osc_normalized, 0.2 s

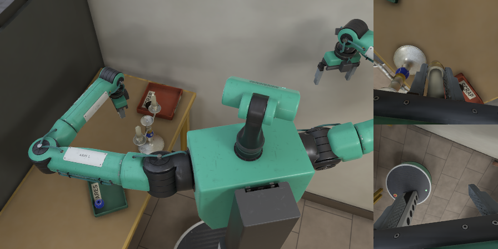R 354 -415 1231, 0 0 -100, 0 -100 0, 110. L 530 378 999, 0 -1 -100, 96 29 0, 28. Base. Camera -461 257 2207, 58 -9 -81, -17 -98 -1

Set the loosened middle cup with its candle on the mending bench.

[0.000, 0.000, 0.000, 0.000, 0.000, 0.000, -1.00, 0.120, 0.229, -0.236, 0.000, 0.000, 0.000, 1.00, 0.000, 0.000, 0.000]
